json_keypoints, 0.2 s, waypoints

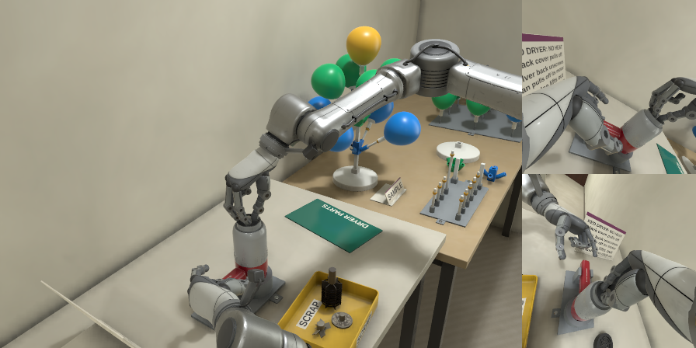R 687 61 198, 2 2 -100, 50 86 3, 4, tips 17 40 134, 26 59 135, 7 62 135, -11 46 61. L 646 187 151, 32 -88 -34, -94 -34 0, 55, tips 11 -2 134, 16 -100 135, 6 -47 80, -11 -44 71. Base. Camera 158 702 735, 54 -70 -46, -80 -59 -4
{"right": {"points": [685.2, 57.5, 318.4, 681.3, 50.0, 198.0, 693.6, 71.0, 198.8], "thumb": [16.8, 39.8, 133.8], "index": [25.7, 58.9, 135.1], "middle": [6.6, 61.9, 135.4], "ring": [-10.7, 46.1, 60.7]}, "left": {"points": [608.0, 293.2, 192.6, 610.9, 174.5, 151.5, 681.4, 199.8, 151.5], "thumb": [10.7, -2.5, 133.9], "index": [16.4, -99.8, 135.4], "middle": [6.5, -47.3, 79.6], "ring": [-10.8, -43.6, 71.4]}, "base": [0.0, 0.0, 0.000]}

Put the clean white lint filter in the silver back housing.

{"right": {"points": [685.1, 57.0, 318.2, 680.6, 48.7, 197.8, 693.9, 71.4, 198.7], "thumb": [16.8, 38.9, 133.8], "index": [25.7, 60.6, 135.2], "middle": [6.8, 63.5, 135.4], "ring": [-10.6, 45.9, 60.9]}, "left": {"points": [608.0, 293.4, 192.8, 610.8, 174.6, 151.6, 681.5, 200.0, 151.6], "thumb": [10.7, -2.1, 133.9], "index": [16.3, -100.1, 135.5], "middle": [6.3, -47.5, 78.9], "ring": [-10.7, -43.7, 70.6]}, "base": [0.0, 0.1, 0.000]}
